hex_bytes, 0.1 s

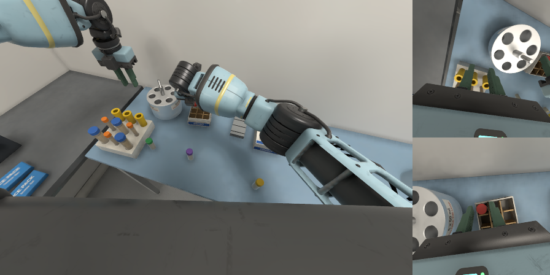R -52 425 470, 6 87 49, 99 0 -12, 35. L -293 326 465, 1 100 2, 99 -1 -15, 31. Base. Head 1 57. Camera 497, 0 84 55, 100 0 0

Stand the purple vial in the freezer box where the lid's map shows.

83D88176986981676DAE87658E87BE7CA8688AAAB6800800800800800
